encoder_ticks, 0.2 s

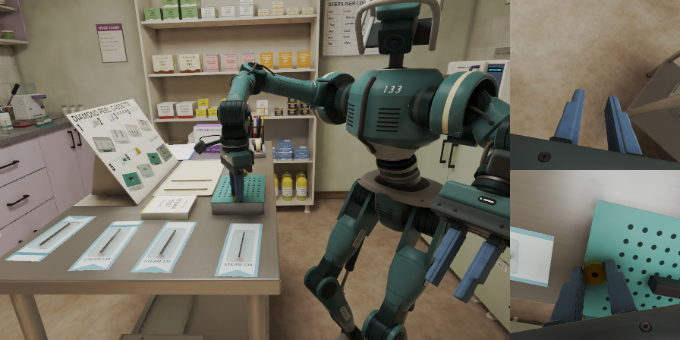R joints 107 16 -115 75 -68 75 62, 533 -73 56, 0 0 -100, -16 -99 0, 23. L joints 23 62 0 107 -120 81 12, 516 436 110, 64 -3 -77, -6 -100 -1, 24. Torso joints 376. Base. Camera 875 575 367, -50 -81 -32, -85 53 -3
3266,2228,737,2905,1272,2904,2758,23,2312,2751,2048,3265,684,2974,2183,24,376,0,0,2048

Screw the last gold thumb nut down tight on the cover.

3267,2228,736,2905,1273,2903,2769,37,2311,2751,2048,3265,684,2974,2183,24,376,0,0,2048
